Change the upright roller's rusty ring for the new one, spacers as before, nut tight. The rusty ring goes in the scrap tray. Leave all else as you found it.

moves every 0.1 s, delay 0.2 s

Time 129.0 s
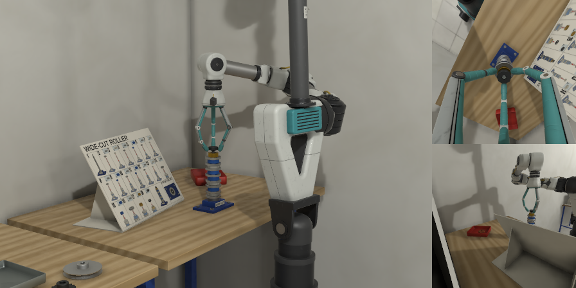C510 R495595782500600500405500531037t500475700i521513699m479512699e572543821

hold
hold
hold
hold
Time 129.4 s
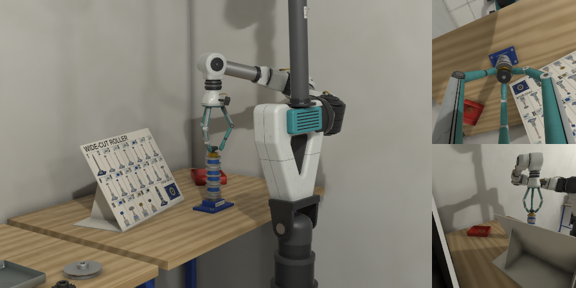C510 R495595782500600499401499489037t500475700i521513699m479512699e572544821

hold
Rt500506500i496497500m503498501
R500499498501501500500
R500499498501502500500t500506500i496497500m504498500
R500499498501506500500t500502500i499499500m501499500
R499499498500525500500t500507498i493496498m508495498
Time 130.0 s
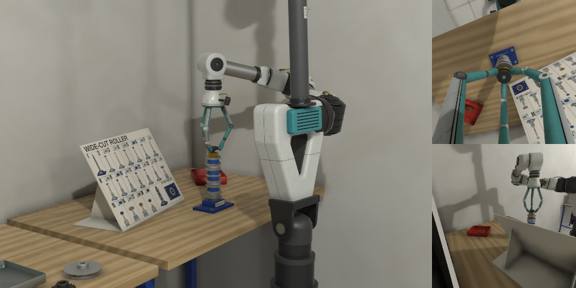C510 R495595782500600500401500489031t500479700i519511700m480511700e572543821

R499499498500546500500t500512496i486492495m514491495
R499499498500562500500t500515495i481490493m518489493
R500499498500568500500t500510497i487495496m512493496e506492499
R500499499500571500500t500511497i486495496m513492496
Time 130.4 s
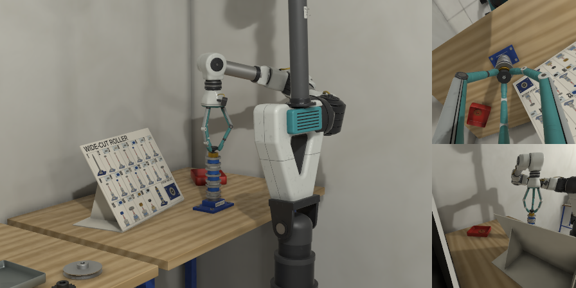C510 R495595782500600500402500521028t500480700i519509699m482510700e572543821

R500499499500571500500t500512496i484494495m515491495
R499499499500571500500t500510497i486495496m512492496
R499499499500571500500e507491499
R500499499500572500500
